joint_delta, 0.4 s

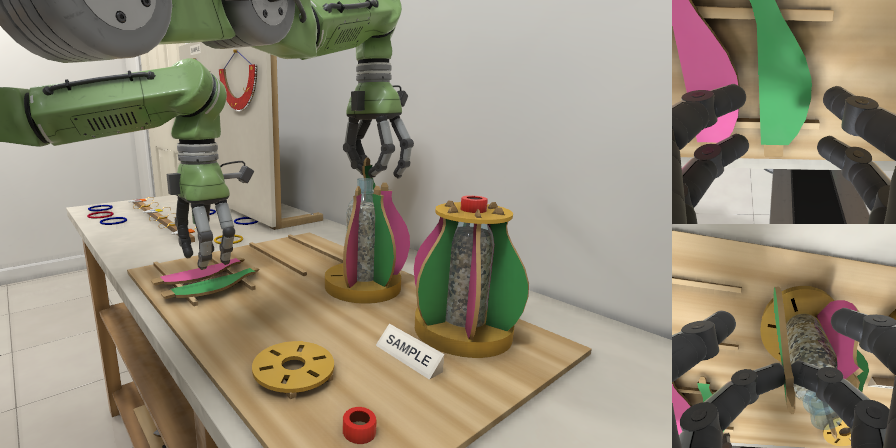R joints -9 34 52 16 133 127 -126, 649 -116 952, 1 -3 -100, 0 -100 3, 59, tips 18 -38 147, 18 38 146, -18 10 143, -18 -6 141. L joints -30 -38 83 54 43 -124 153, 387 25 829, 0 0 -100, -18 -98 0, 48, tips 19 32 146, 18 -32 147, -18 -32 146, -18 32 146. Torso joints 702. Base. Camera 35 -583 1066, 71 65 -27, 67 -74 1

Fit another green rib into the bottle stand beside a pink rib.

R514433554522498506323501t500500500i500499501m500486493r500513493 L500501498500499502498501t500499500i500500500m500500500r500500500 T501 B500500500
